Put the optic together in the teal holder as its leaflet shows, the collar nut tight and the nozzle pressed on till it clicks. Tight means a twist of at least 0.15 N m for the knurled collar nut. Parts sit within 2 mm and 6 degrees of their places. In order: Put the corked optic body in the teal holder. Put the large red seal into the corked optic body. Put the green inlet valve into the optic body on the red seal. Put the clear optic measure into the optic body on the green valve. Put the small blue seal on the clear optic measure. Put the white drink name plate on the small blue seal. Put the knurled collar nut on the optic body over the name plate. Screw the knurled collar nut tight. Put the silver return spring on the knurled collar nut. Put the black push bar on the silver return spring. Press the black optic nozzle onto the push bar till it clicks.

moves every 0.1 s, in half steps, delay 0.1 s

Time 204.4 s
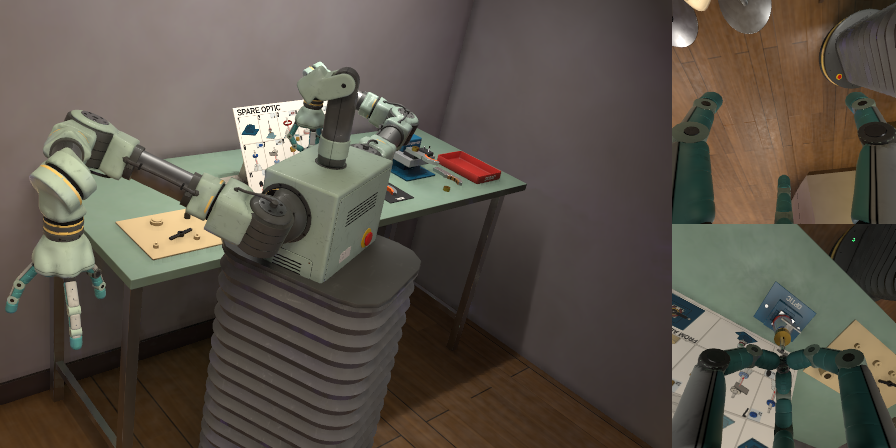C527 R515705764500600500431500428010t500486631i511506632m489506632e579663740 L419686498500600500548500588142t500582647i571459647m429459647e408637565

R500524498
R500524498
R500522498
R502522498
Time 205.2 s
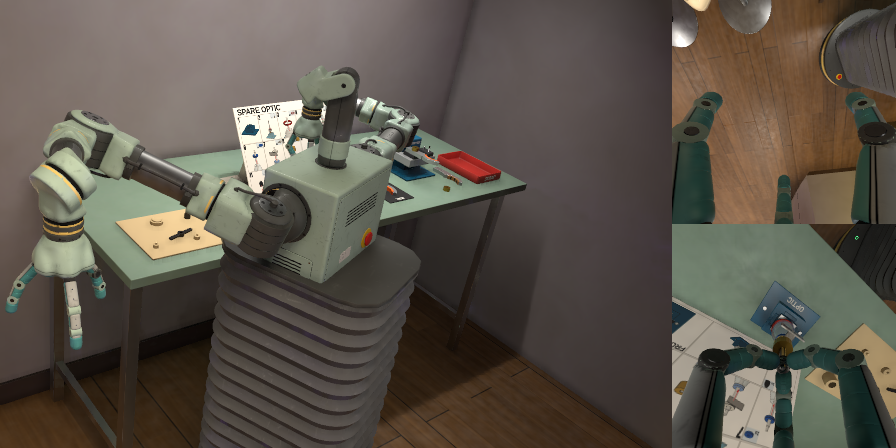C527 R515714764500600500431500428010t500486631i511506632m489506632e580664739 L419686498500600500548500588142t500582647i571459647m429459647e408637565

R502528498
R500518498
hold
hold
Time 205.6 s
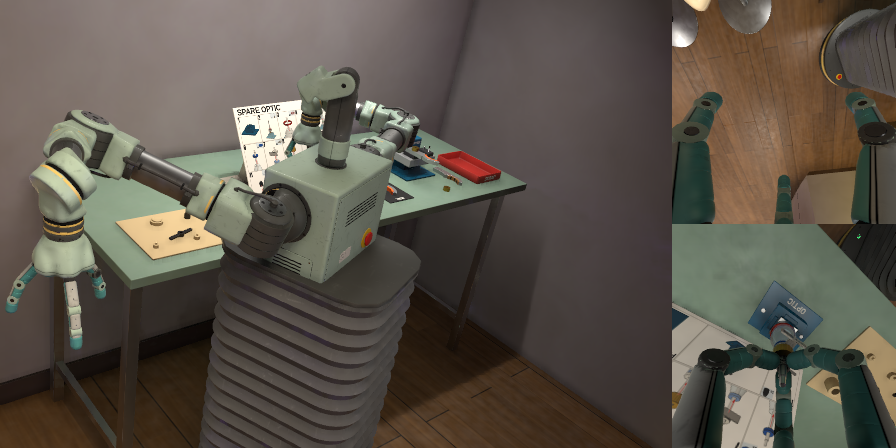C527 R515717765500600500431500428010t500486631i511506632m489506632e581664739 L419686498500600500548500588142t500582647i571459647m429459647e408637565

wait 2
Rt500501500i498499499m502499499
Rt500501500i499500500m501500500
Rt500498500i501501500m499501500
Rt500497500i503501500m497502500
Rt500496500i504502500m496502500
Rt500495500i506503500m495503500
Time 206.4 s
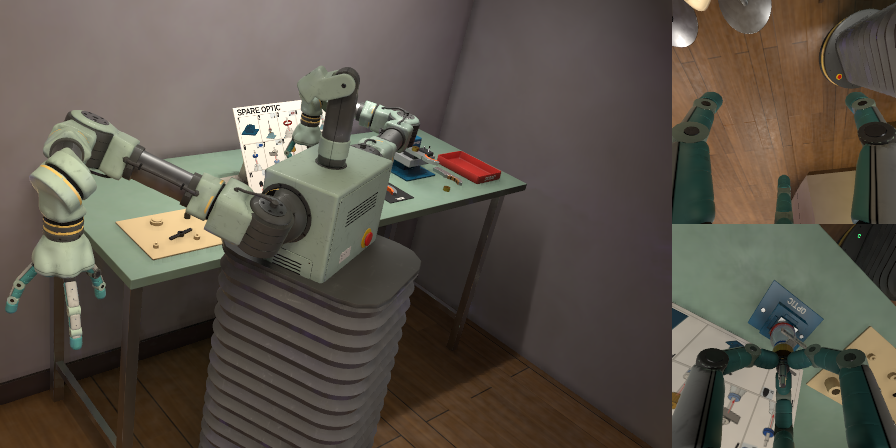C527 R515718765500600500431500428014t500483632i513507632m487507632e581664739 L419686498500600500548500588142t500582647i571459647m429459647e408637565

Rt500497500
R502496496
Rt500500501
hold
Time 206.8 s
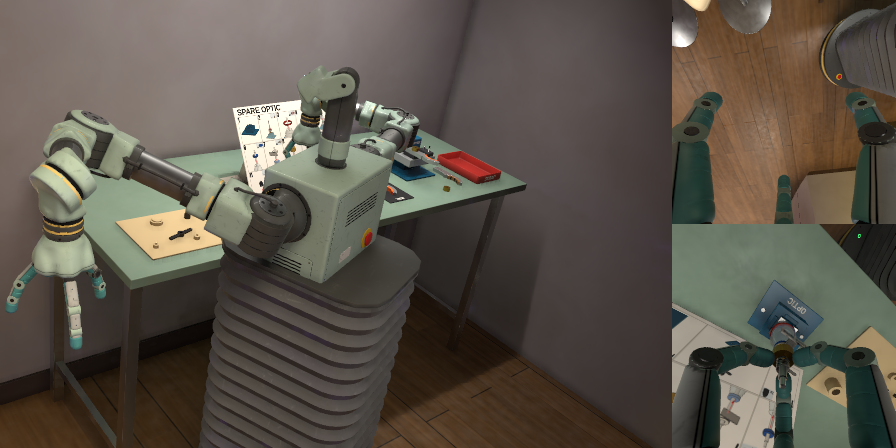C527 R515718764500600500431500428024t500480632i518510632m483509632e581664739 L419686498500600500548500588142t500582647i571459647m429459647e408637565

hold
Ri500501500
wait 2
R502478498t500494500i505503500m495504500
R500454498
R493424491500498500500
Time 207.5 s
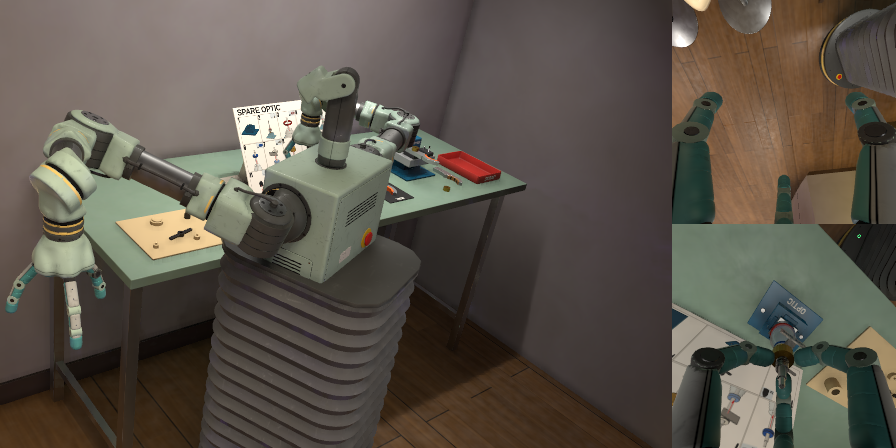C527 R515716764500600500431500428029t500477633i520512632m481511632e581664739 L419686498500600500548500588142t500582647i571459647m429459647e408637565

R480410478500496500500
R454434452500488500500
R428472428500482500500
R409508410500478500500
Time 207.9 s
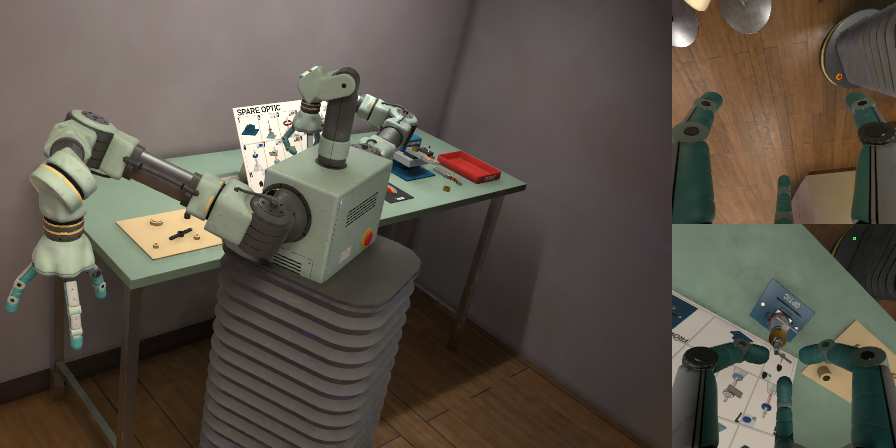C527 R511705760500600500433500426036t500474633i523513632m478513632e575663741 L419686498500600500548500588142t500582647i571459647m429459647e408637565

R402526404500476500500
R400532401500476500500e410506519
R402536402500476500500e404510516
R402536402500476500500e397510514
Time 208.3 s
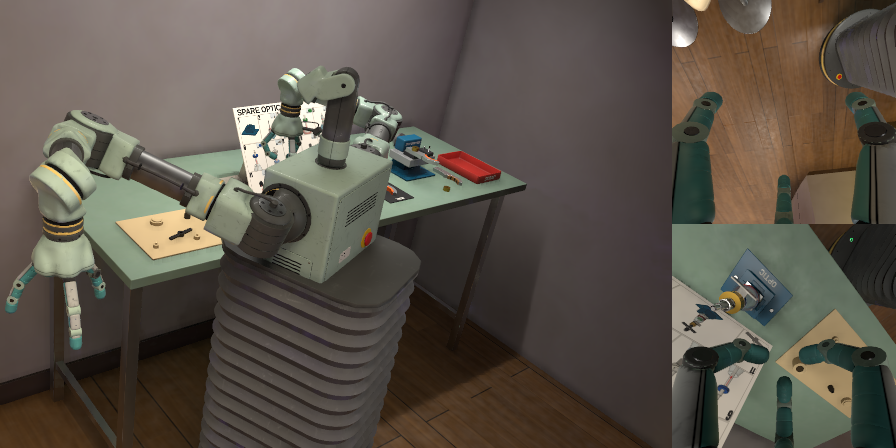C527 R495709746500600500443500418036t500474633i523513632m478513632e562664744 L419686498500600500548500588142t500582647i571459647m429459647e408637565

R402536402500476502500
R400534401500476502500
R400534401498476502500
R400536401500476502500
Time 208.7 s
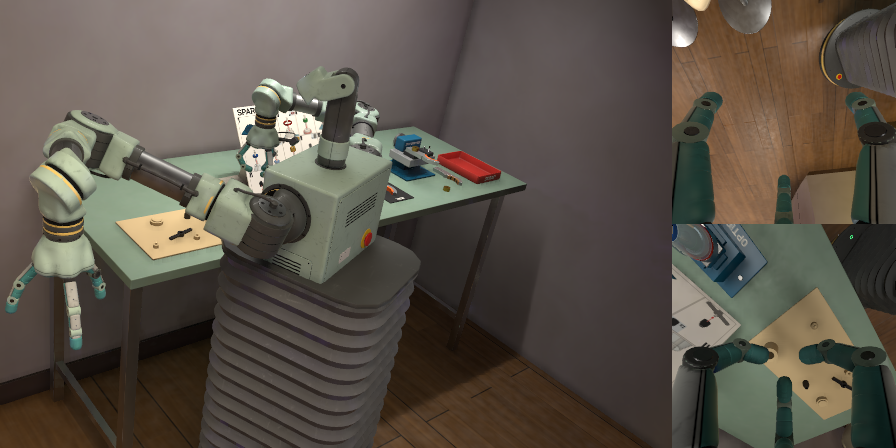C527 R479715730500600501455501411036t500474633i523513632m478513632e544666746 L419686497500600500548500588142t500582647i571459647m429459647e408637565

R402536402500476500500
R402536402500476500500
R402534402500476500500
R402536402500476502500
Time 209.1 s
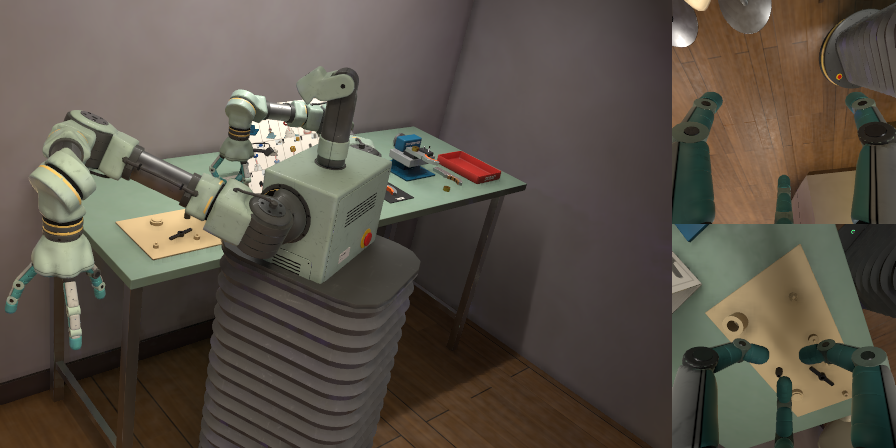C527 R463721715501600500467501406036t500474633i523513632m478513632e524670743 L419686497500600500548500588142t500582647i571459647m429459647e408637565

R402536404500476502500
R402540404500476502500
R405548408500476502500
R420564421500474502500
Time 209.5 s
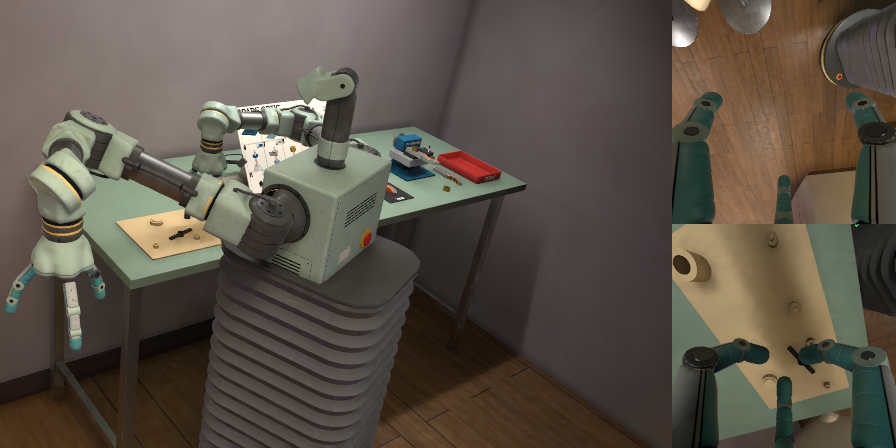C527 R447728700500600500480501402036t500474633i523513632m478513632e504675735 L419686497500600500548500588142t500582647i571459647m429459647e408637565

R439580439500474502500
R463580461500478500500
R482566478500484500500
R495542492
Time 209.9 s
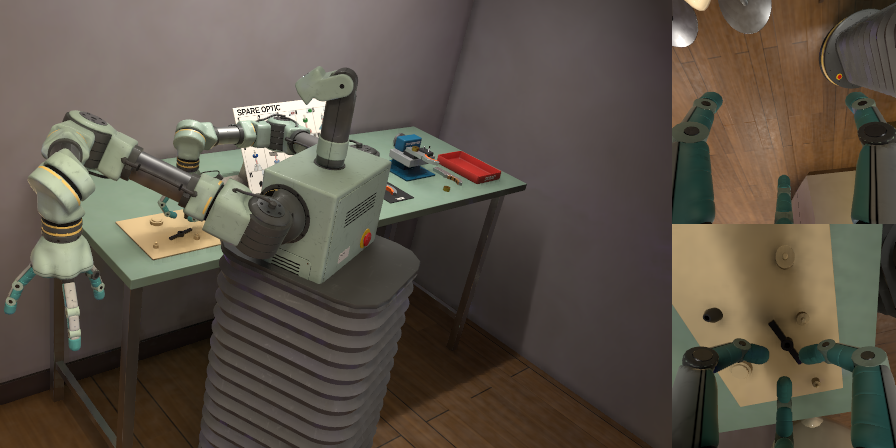C527 R437740690501600501493501400036t500474633i523513632m478513632e495682728 L419686497500600500548500588142t500582647i571459647m429459647e408637565

hold
hold
R502500500500500502500
hold
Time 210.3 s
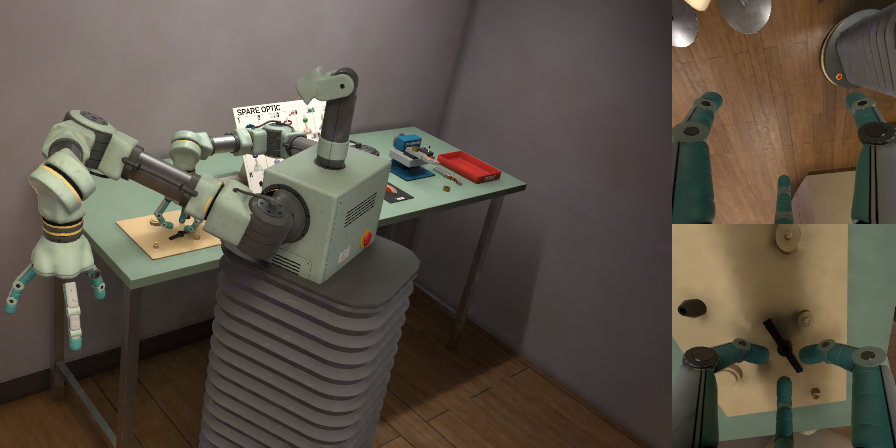C527 R436744689500600501496501400036t500474633i523513632m478513632e495683727 L419686497500600500548500588142t500582647i571459647m429459647e408637565

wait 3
R504496502
hold
R504498502
R504498502
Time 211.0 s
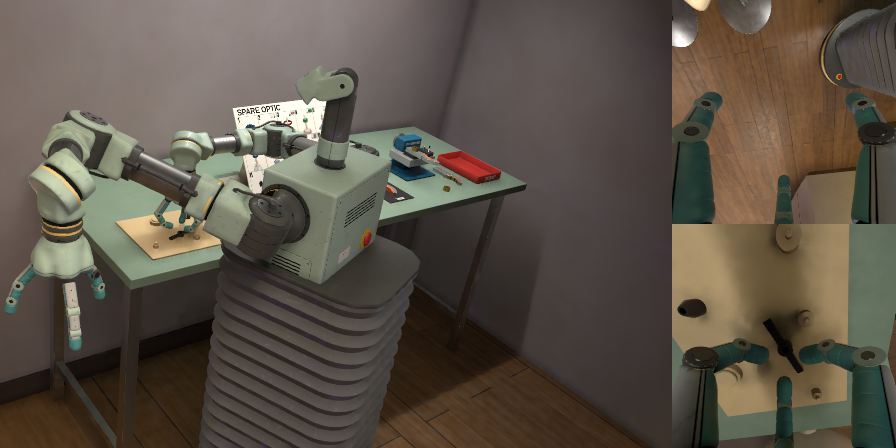C527 R436744690500600500496500400036t500474633i523513632m478513632e495683728 L419686497500600500548500588142t500582647i571459647m429459647e408637565

hold
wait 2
R504498500500494500500
R504498500500488500500
R504498500500480500500
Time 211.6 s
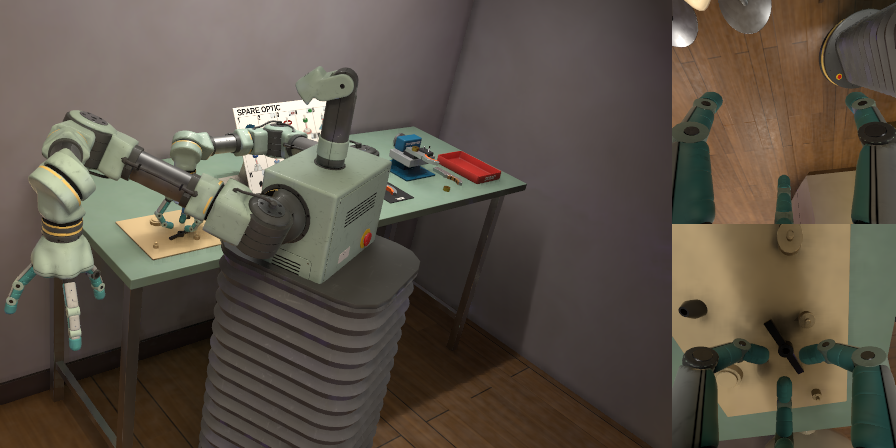C527 R436744690500600500498500400036t500474633i523513632m478513632e496683728 L419686497500600500548500588142t500582647i571459647m429459647e408637565

R504498500500478500500
R504498500500476500500
R504498500500476500500
R504498500500474500500
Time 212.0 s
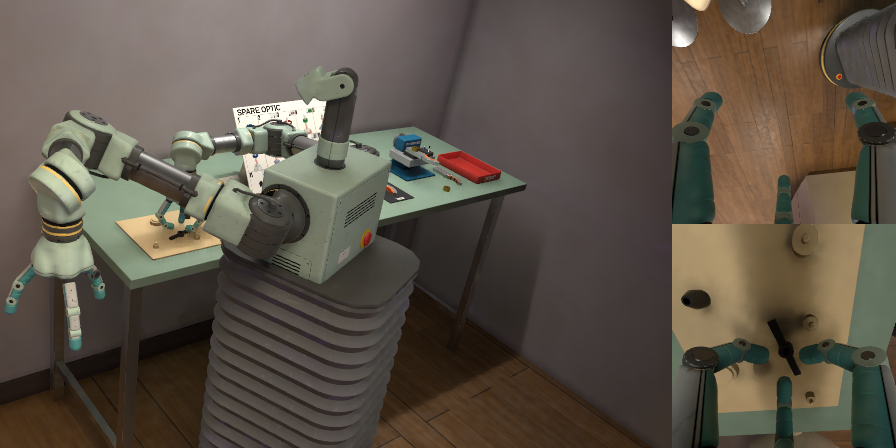C527 R436744690500600501511501401036t500474633i523513632m478513632e496682728 L419686497500600500548500588142t500582647i571459647m429459647e408637565

R504498500500474500500
R504498500500474500500
R504498500498474500500
R504498500498476500500
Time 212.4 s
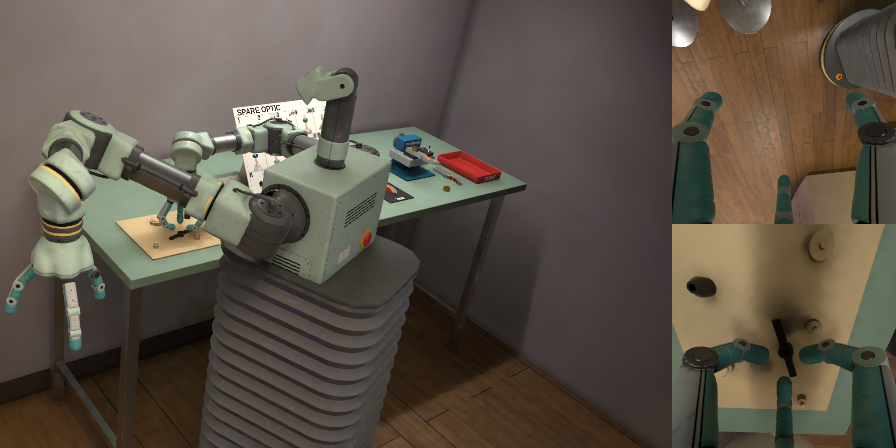C527 R436744690500600500525500403036t500474633i523513632m478513632e495681728 L419686497500600500548500588142t500582647i571459647m429459647e408637565

R504498500500476500500
R504498500500476500500
R504498500500474502500
R504498500500474500500
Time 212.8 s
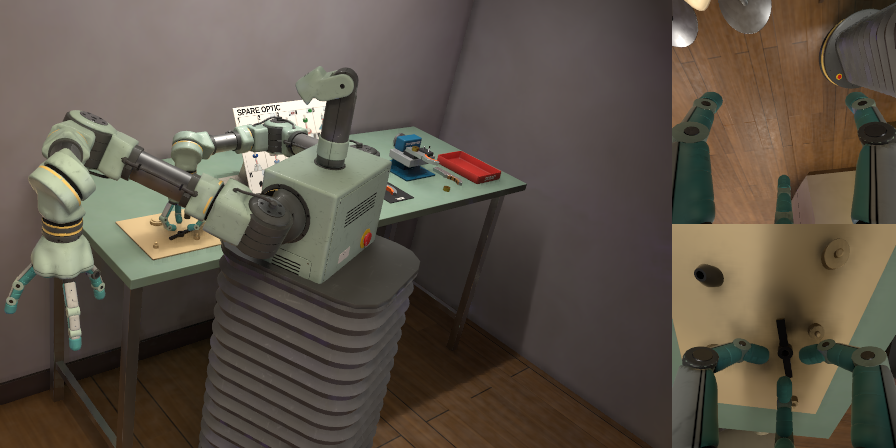C527 R437744690500600500538500408036t500474633i523513632m478513632e496680728 L419686497500600500548500588142t500582647i571459647m429459647e408637565

R504500500500474500500
R504500500500476500500
R504500498500476500500
R504498500500476500500
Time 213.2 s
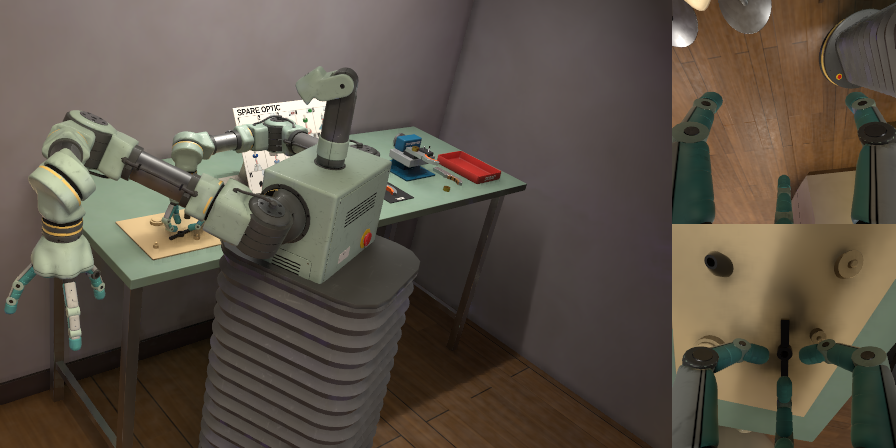C527 R437744690500600500551500414036t500474633i523513632m478513632e495679728 L419686497500600500548500588142t500582647i571459647m429459647e408637565

R504498500500474500500
R504498500500474500500
R504498500500474500500
R504498500500476500500
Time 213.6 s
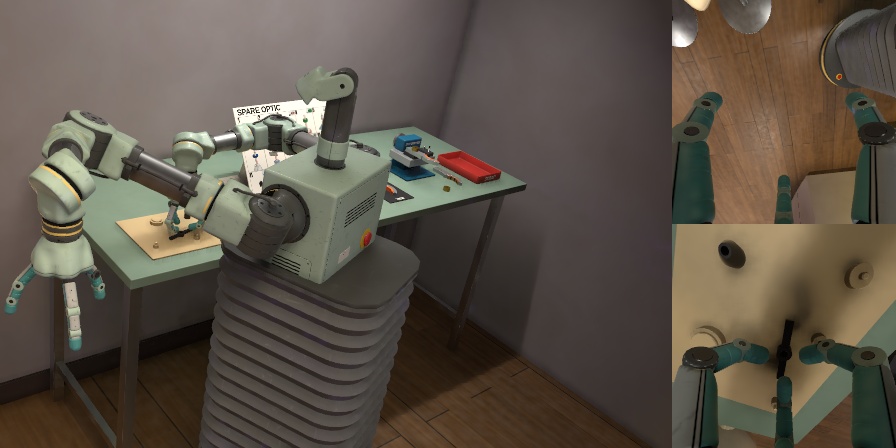C527 R437744690500600500562500422036t500474633i523513632m478513632e495678729 L419686497500600500548500588142t500582647i571459647m429459647e408637565

R504500500500476502500
R504500500500476502500
R504500500500476500500
R504500500500476500500
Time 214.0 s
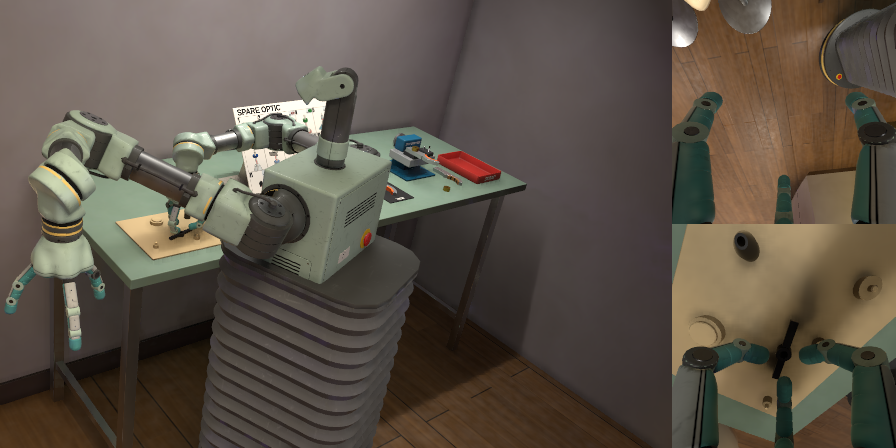C527 R437745689500600500571500430036t500474633i523513632m478513632e495678729 L419686497500600500548500588142t500582647i571459647m429459647e408637565

R504500500500476500500
R504500500500478500500
R504502500500478500500
R504508500500480500500
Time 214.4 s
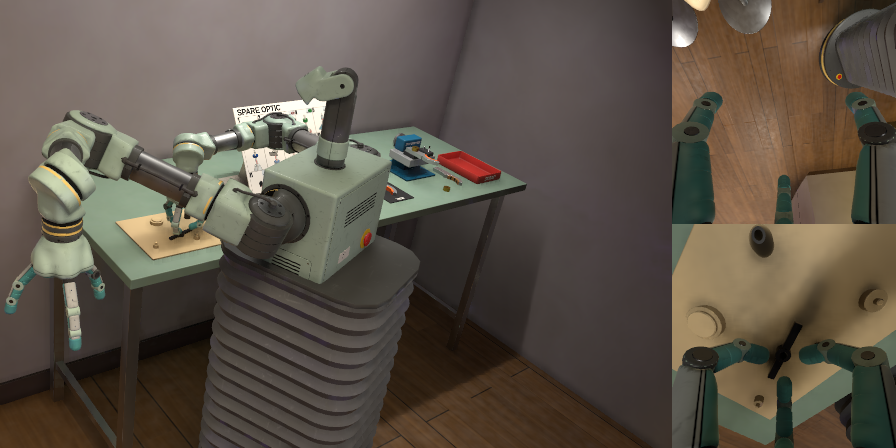C527 R437745689500600500580500441036t500474633i523513632m478513632e495677729 L419686497500600500548500588142t500582647i571459647m429459647e408637565

R504516500500484500500
R504524500500490500500
R502526500
R502520500
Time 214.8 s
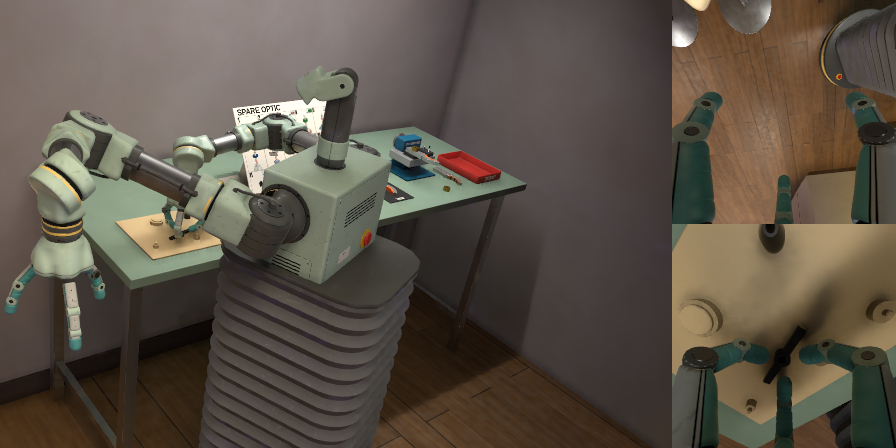C527 R438749690500600500584500447036t500474633i523513632m478513632e495678728 L419686497500600500548500588142t500582647i571459647m429459647e408637565

hold
hold
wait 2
Rt500506500i496498500m504497500
hold
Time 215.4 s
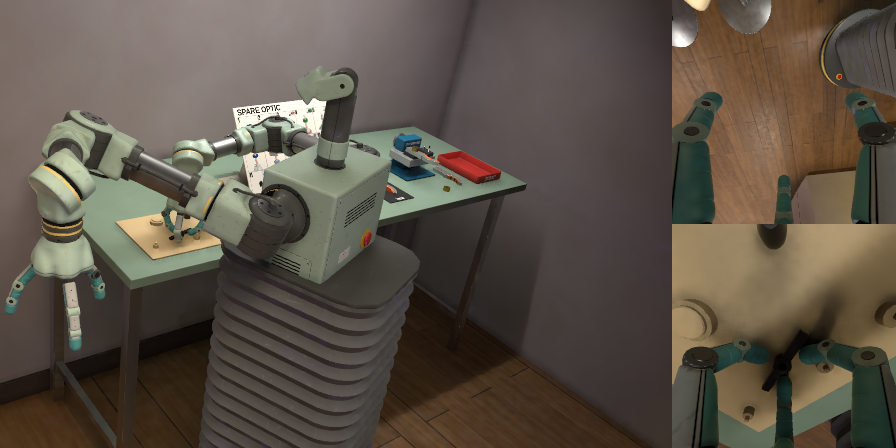C527 R438750689500600500585500447036t500474633i523513632m478513632e495679728 L419686497500600500548500588142t500582647i571459647m429459647e408637565

Ri496498500
Rt500503500i496497500m504498500
Rt500503500i496497500m504498500
Ri496497500m504498500
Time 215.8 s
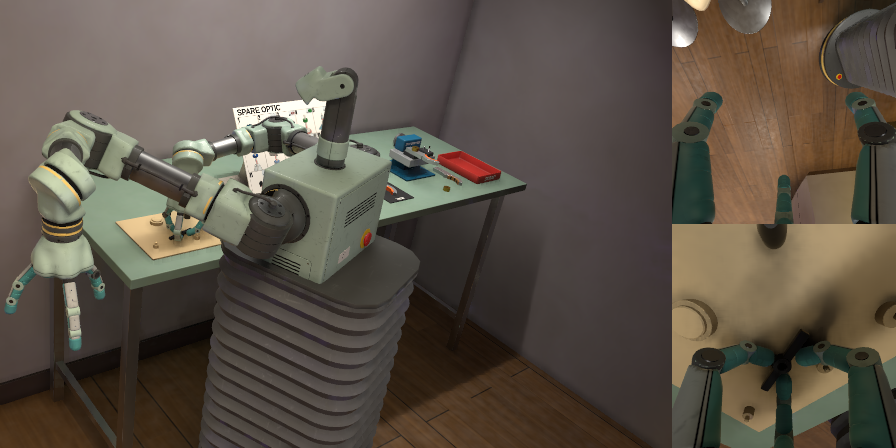C527 R438750689500600500585500447024t500480633i518510632m482510632e495679728 L419686497500600500548500588142t500582647i571459647m429459647e408637565

Rt500499500i496498500m504497500
Rt500500499i499499499m501499499
Rt500502498i497498498m502498498
Rt500504498m502498498
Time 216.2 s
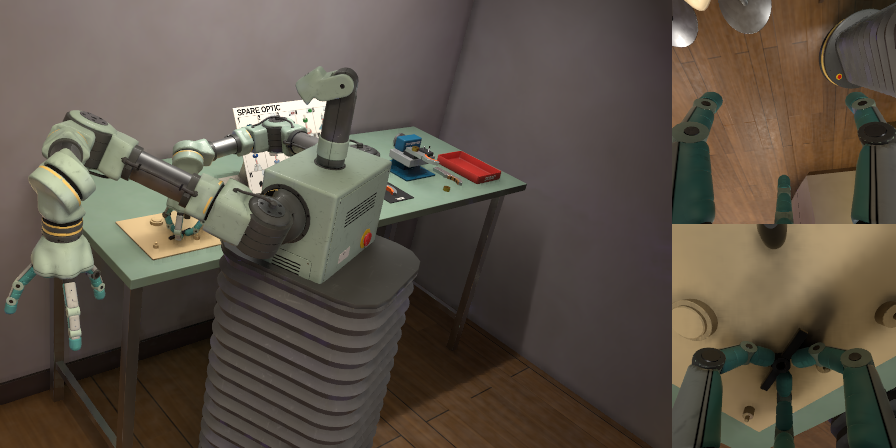C527 R438750689500600500585500447020t500480633i515509632m486509632e495679728 L419686497500600500548500588142t500582647i571459647m429459647e408637565

Rt500505498i497498498m503498498
hold
Ri498497499m502497499
hold
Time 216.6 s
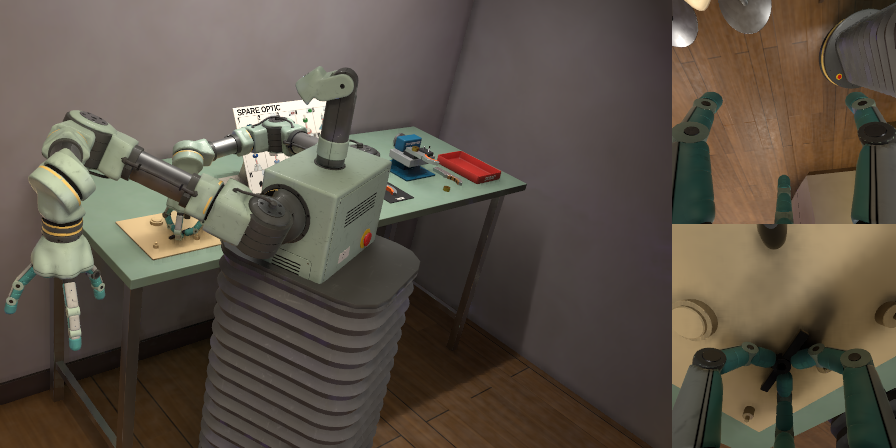C527 R438750689500600500585500447018t500482632i514509632m486509631e495679728 L419686497500600500548500588142t500582647i571459647m429459647e408637565

hold
R502486500
R504472500
R504450502
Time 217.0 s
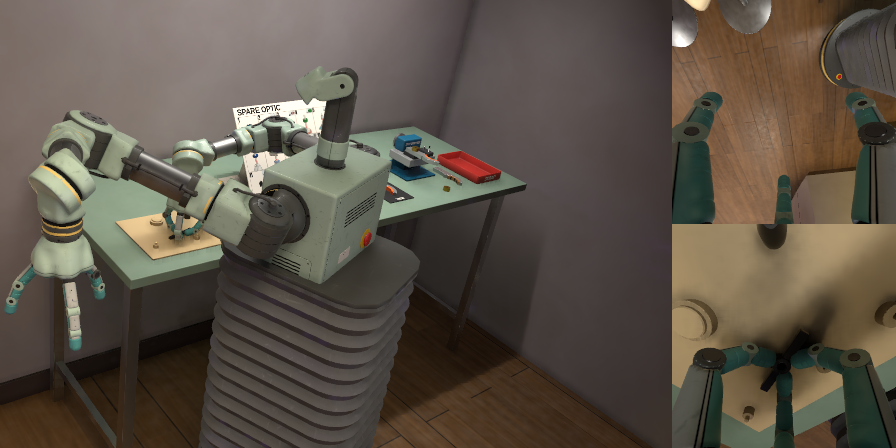C527 R438750689500600500585500447018t500482632i514509632m486508632e495679728 L419686497500600500548500588142t500582647i571459647m429459647e408637565

R509432507500504500500
R522410520500508500500
R539396535500510500500
R562400555498510500500i499496498
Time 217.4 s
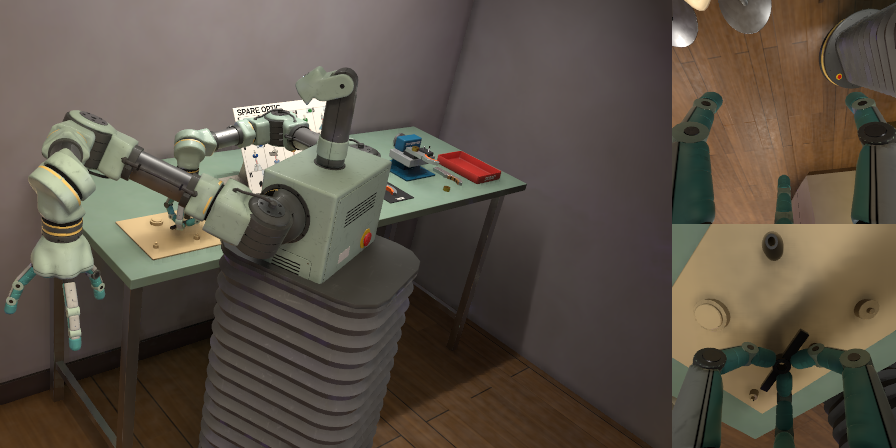C527 R439739691500600501583500445018t500482632i514509632m486508632e498671731 L419686497500600500548500588142t500582647i571459647m429459647e408637565

R580414573498510500500
R593430584498512500500
R599442590500512500500
R603448593500510498500
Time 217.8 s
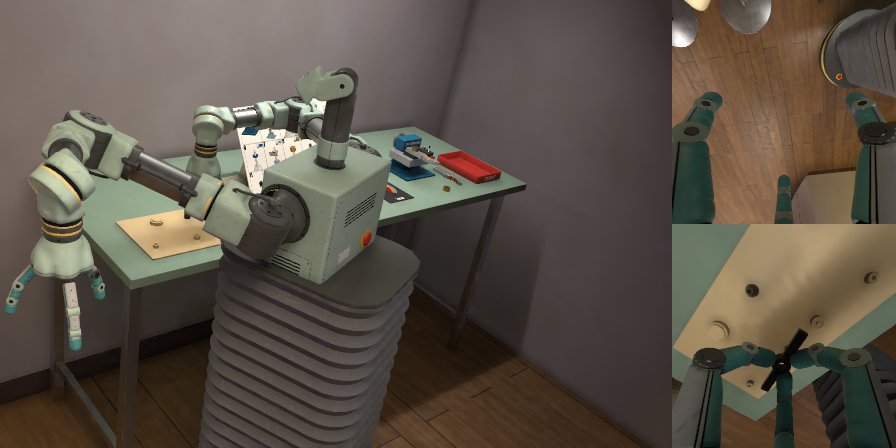C527 R451725702500600500580500440018t500481632i514508632m486508632e514663740 L419686497500600500548500588142t500582647i571459647m429459647e408637565

R603450595500510498500
R603452595500510498500
R603452593500510500500
R603452593500510500500
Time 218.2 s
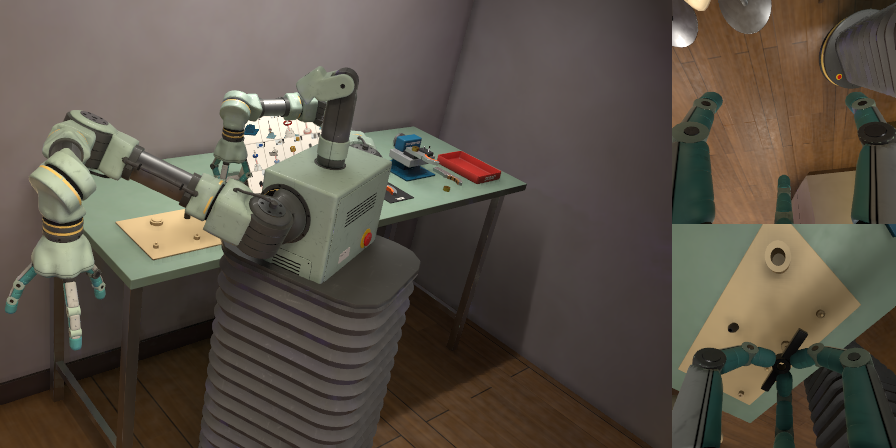C527 R467718718500600500576500435018t500481632i514508632m486508632e535659745 L419686497500600500548500588142t500582647i571459647m429459647e408637565

R601450593500510500500
R601450593500510498500
R601452593500510498500
R603452593500510498500
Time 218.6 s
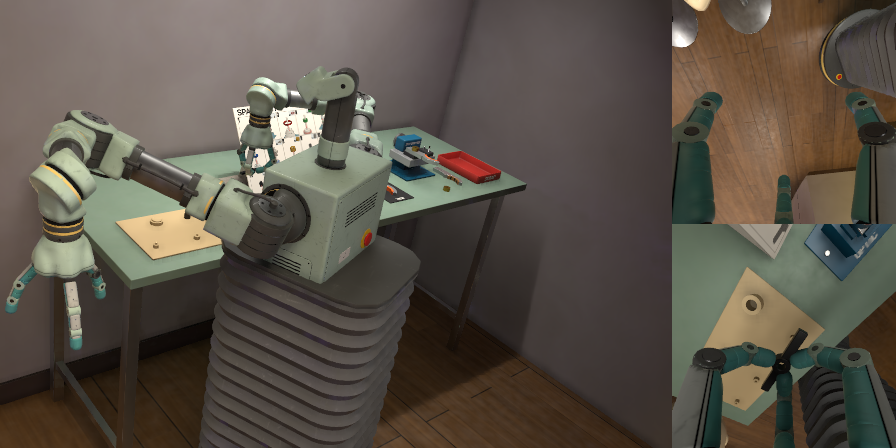C527 R483710733500600500573500431018t500481632i514508632m486508632e554657745 L419686497500600500548500588142t500582647i571459647m429459647e408637565

R603454593500510500500i499497499m501496499
R605460593500512500500
R605472595502512500500
R603486593502510498500
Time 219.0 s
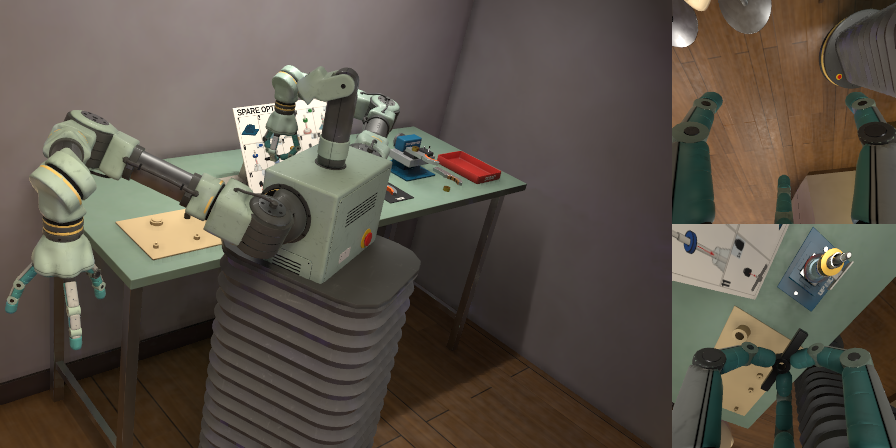C527 R499703748499600499568500427018t500481633i514508632m486508632e570658742 L419686497500600500548500588142t500582647i571459647m429459647e408637565

R595500588500510498500i497498498m503498498
R578506571
R560508553500506498500
R536504529
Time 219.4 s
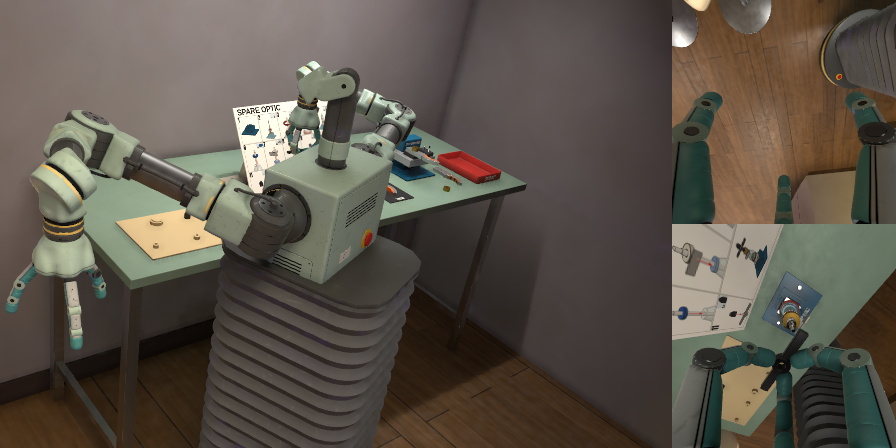C527 R513703762500600499565499424017t500481633i514508632m487508632e579661740 L419686498500600500548500588142t500582647i571459647m429459647e408637565

R519500514502502500500
hold
hold
hold
